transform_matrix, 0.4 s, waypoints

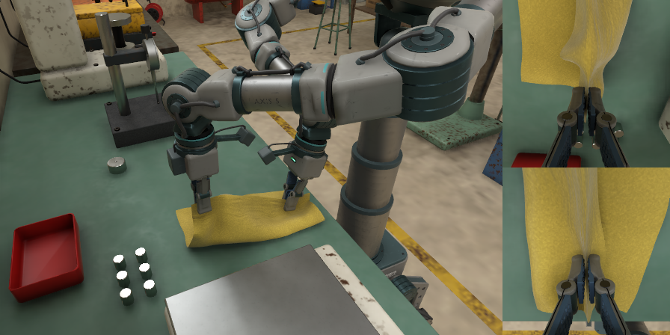R 381 156 25, 27 2 -96, 4 -100 0, 2. L 572 167 103, 0 -1 -100, -4 100 -1, 3. Base. Camera 687 670 560, -32 -74 -60, -92 40 -1
right matrix: 0.961 0.042 0.273 0.381 0.039 -0.999 0.016 0.156 0.274 -0.005 -0.962 0.025; gripper: 0.002
left matrix: -0.999 -0.040 0.003 0.572 -0.040 0.999 -0.009 0.167 -0.003 -0.010 -1.000 0.103; gripper: 0.003
base: 0.000 0.000 0.000

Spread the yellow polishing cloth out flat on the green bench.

right matrix: 0.985 0.035 0.171 0.374 0.034 -0.999 0.011 0.155 0.171 -0.005 -0.985 0.063; gripper: 0.001
left matrix: -0.999 -0.040 0.003 0.573 -0.040 0.999 -0.010 0.167 -0.003 -0.010 -1.000 0.116; gripper: 0.005
